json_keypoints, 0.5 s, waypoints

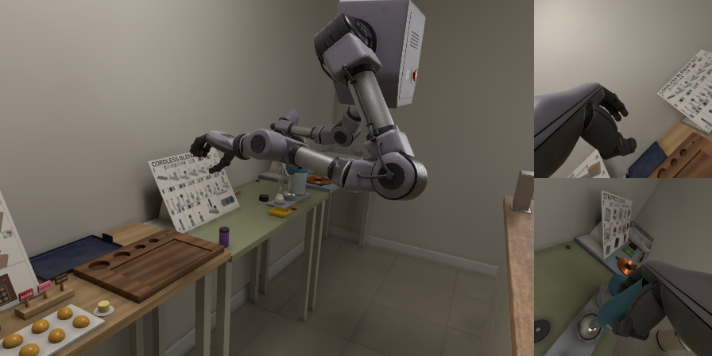R 505 -569 1007, 2 -2 -100, 9 -100 2, 45, tips 9 15 124, 23 72 125, 5 78 125, -13 72 122, -33 69 109. L 371 280 1145, 67 -2 -74, -72 22 -66, 40, tips 15 -19 124, 23 -74 125, 5 -75 125, -13 -75 122, -34 -75 109. Base. Camera -277 1158 1393, 45 -86 -26, -88 -48 6
{"right": {"points": [503.6, -566.8, 1126.7, 502.3, -536.7, 1006.0, 508.5, -601.7, 1007.4], "thumb": [8.7, 14.8, 123.7], "index": [22.8, 72.4, 125.1], "middle": [5.0, 77.9, 125.1], "ring": [-13.0, 72.5, 122.0], "little": [-32.8, 69.5, 109.4]}, "left": {"points": [290.3, 282.4, 1233.9, 348.8, 286.7, 1125.0, 392.4, 273.5, 1164.7], "thumb": [15.2, -19.0, 124.1], "index": [22.9, -74.3, 125.4], "middle": [5.0, -74.6, 125.3], "ring": [-13.3, -74.7, 121.8], "little": [-33.9, -75.0, 109.5]}, "base": [0.0, 0.0, 0.000]}

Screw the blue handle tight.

{"right": {"points": [502.4, -566.4, 1123.9, 500.4, -530.7, 1003.2, 507.5, -606.2, 1004.6], "thumb": [10.2, 8.7, 123.2], "index": [23.4, 79.5, 125.0], "middle": [5.0, 85.0, 125.1], "ring": [-13.7, 80.2, 122.0], "little": [-34.5, 77.2, 109.4]}, "left": {"points": [289.8, 282.7, 1233.6, 348.4, 287.1, 1124.7, 391.9, 273.9, 1164.3], "thumb": [15.2, -18.9, 124.1], "index": [22.7, -73.8, 125.3], "middle": [5.0, -74.0, 125.3], "ring": [-13.6, -75.1, 121.7], "little": [-34.0, -75.2, 109.5]}, "base": [0.0, -0.1, 0.000]}
